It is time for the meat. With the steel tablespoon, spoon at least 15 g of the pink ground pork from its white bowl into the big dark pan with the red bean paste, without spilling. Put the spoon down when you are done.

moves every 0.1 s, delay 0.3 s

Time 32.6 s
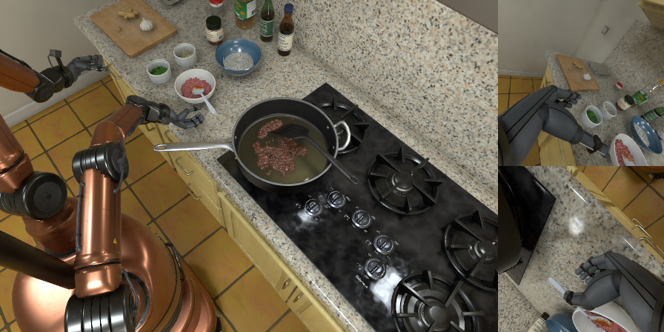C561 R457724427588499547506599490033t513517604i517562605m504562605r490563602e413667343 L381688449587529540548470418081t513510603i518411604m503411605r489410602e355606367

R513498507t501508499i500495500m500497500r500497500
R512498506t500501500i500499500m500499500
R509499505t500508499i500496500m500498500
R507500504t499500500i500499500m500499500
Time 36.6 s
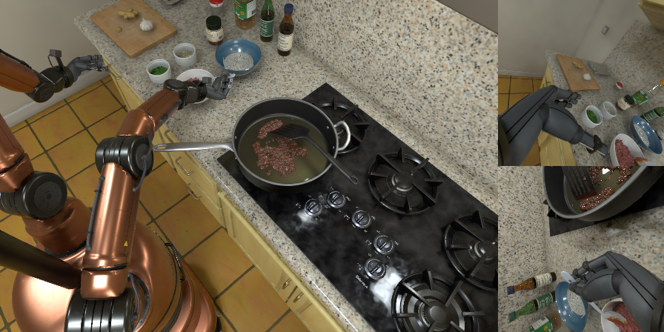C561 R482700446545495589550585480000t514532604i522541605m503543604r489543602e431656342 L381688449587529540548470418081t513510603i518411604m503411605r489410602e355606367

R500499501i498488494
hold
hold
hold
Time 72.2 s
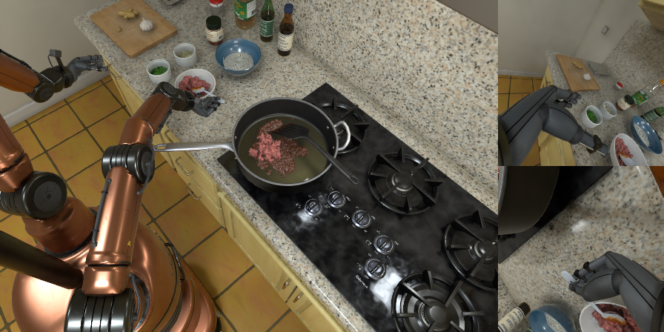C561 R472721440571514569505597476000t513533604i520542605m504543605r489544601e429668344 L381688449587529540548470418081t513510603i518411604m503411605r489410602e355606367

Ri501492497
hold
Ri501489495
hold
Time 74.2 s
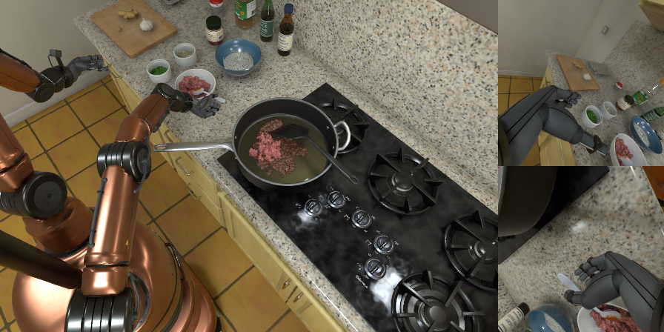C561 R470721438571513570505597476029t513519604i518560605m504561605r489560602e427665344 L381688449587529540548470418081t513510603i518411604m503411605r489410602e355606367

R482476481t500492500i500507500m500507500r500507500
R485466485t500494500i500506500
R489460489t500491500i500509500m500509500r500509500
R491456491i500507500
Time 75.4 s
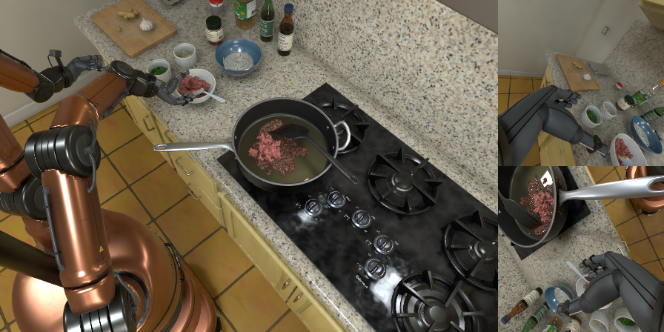C561 R454684422571514569505597476070t512498604i518580606m503580605r489581602e415629328 L381688449587529540548470418081t513510603i518411604m503411605r489410602e355606367

hold
hold
hold
hold
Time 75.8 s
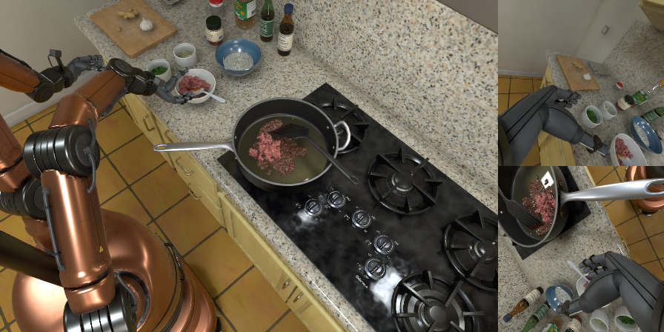C561 R454683422571514569505597476071t512497604i518580606m503580605r489581602e415628327 L381688449587529540548470418081t513510603i518411604m503411605r489410602e355606367

hold
hold
hold
hold
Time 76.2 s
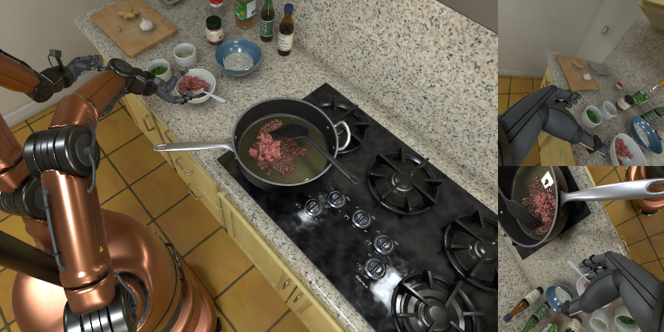C561 R454683422571514569505597476071t512497604i518580606m503580605r489581602e415628327 L381688449587529540548470418081t513510603i518411604m503411605r489410602e355606367

hold
hold
hold
hold
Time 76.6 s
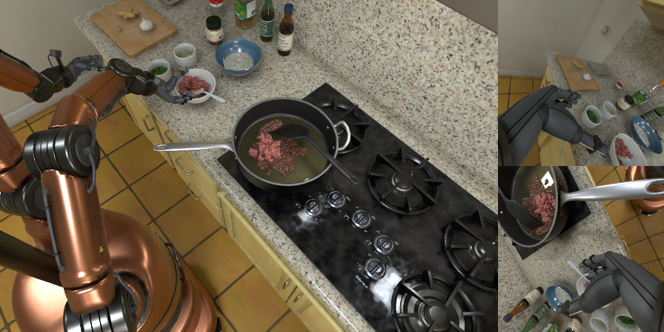C561 R454683422571514569505597476071t512497604i518580606m503580605r489581602e415628327 L381688449587529540548470418081t513510603i518411604m503411605r489410602e355606367

hold
hold
hold
hold
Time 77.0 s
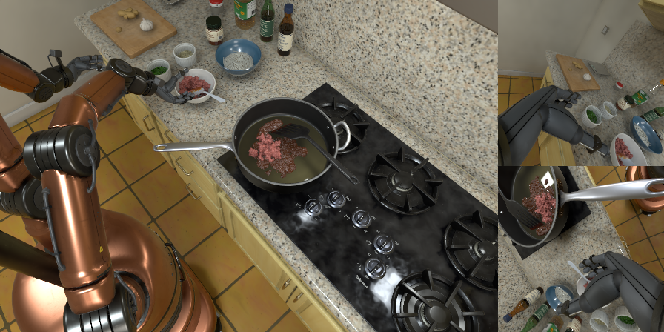C561 R454683422571514569505597476071t512497604i518580606m503580605r489581602e415628327 L381688449587529540548470418081t513510603i518411604m503411605r489410602e355606367

done
